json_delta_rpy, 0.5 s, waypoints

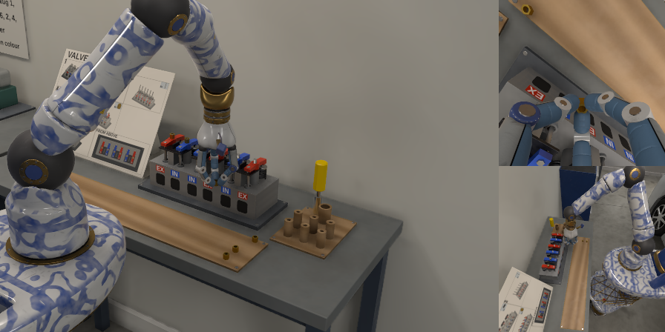R 467 -95 112, 0 0 -100, -19 98 0, 7, tips 0 -11 146, 10 6 146, -9 6 147. Base. Camera -567 -798 737, 78 46 -43, 52 -85 4

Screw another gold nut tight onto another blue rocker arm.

{"arm": {"position": {"x": 70.2, "y": 74.2, "z": 55.3}, "rotation": {"roll": 0.2, "pitch": -0.1, "yaw": 61.8}, "grip": 0.00, "thumb": {"thumb_x": 0.0, "thumb_y": 10.5, "thumb_z": -5.7}, "index": {"index_x": -13.3, "index_y": -7.2, "index_z": -8.4}, "middle": {"middle_x": 13.8, "middle_y": -8.0, "middle_z": -8.8}}, "base": {"forward": 0.2, "left": 0.0, "turn_left": 0.0}}
